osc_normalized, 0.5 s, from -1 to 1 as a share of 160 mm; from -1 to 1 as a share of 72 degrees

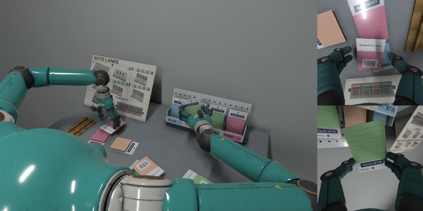R 578 -173 192, 86 49 -12, -50 87 -5, 69, tips 0 -42 146, 12 45 146, -12 43 147. L 492 221 59, 0 -1 -100, 19 98 -1, 86, tips 0 52 145, 12 -51 147, -12 -51 147. Base. Camera -161 -363 690, 76 36 -54, 43 -90 -1

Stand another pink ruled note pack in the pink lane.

[0.515, -0.465, -0.033, 0.148, -0.004, -0.358, 0.13, 0.000, 0.000, 0.000, 0.000, 0.000, 0.000, 0.000, 0.000, 0.000, 0.000, 0.000, 0.000, 0.000, 0.000, 0.000, -0.37, 0.000, 0.000, 0.000, 0.000, 0.000, 0.000, 0.000, 0.000, 0.000, 0.000, 0.000, 0.000]
